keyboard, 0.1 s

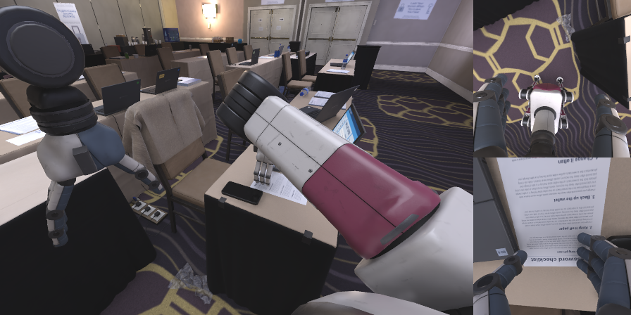R 123 490 618, 5 100 8, -44 10 -89, 76, tips 0 -48 145, 23 46 147, 0 46 147, -23 46 147. L -213 250 231, 0 100 0, 80 0 60, 126, tips 0 76 145, 23 -74 147, 0 -74 147, -23 -74 147. Camera 520, 0 55 83, 100 0 0

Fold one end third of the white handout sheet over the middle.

R> f2
